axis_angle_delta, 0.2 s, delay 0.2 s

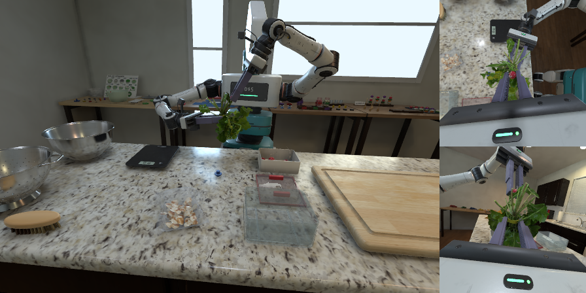R 493 -57 187, 17 97 17, 99 -17 0, 31. L 493 -13 274, 1 -47 -88, -96 -26 13, 20. Base. Camera 1276 136 391, -90 -23 -38, -26 97 2

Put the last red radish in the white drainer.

right position: 0.0 0.0 0.0; gripper: 2.6
left position: 0.0 0.2 0.4; rotation: 0.25 0.92 -0.29 0.2; gripper: 1.5
